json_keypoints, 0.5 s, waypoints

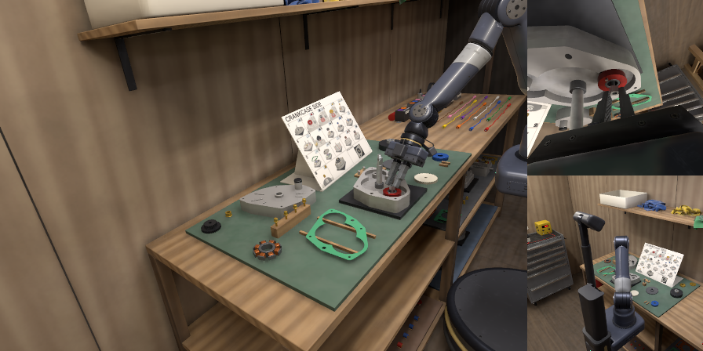R 389 428 92, 16 56 -81, -96 28 0, 16. Base. Camera 8 1362 581, 65 -65 -40, -74 -66 -13
{"arm": {"points": [369.3, 360.5, 189.2, 406.1, 422.9, 91.9, 371.6, 433.0, 91.9]}, "base": [0.0, 0.0, 0.000]}

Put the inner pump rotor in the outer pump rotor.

{"arm": {"points": [369.4, 360.2, 179.5, 403.1, 423.6, 82.2, 375.0, 431.8, 82.3]}, "base": [0.0, 0.1, 0.000]}
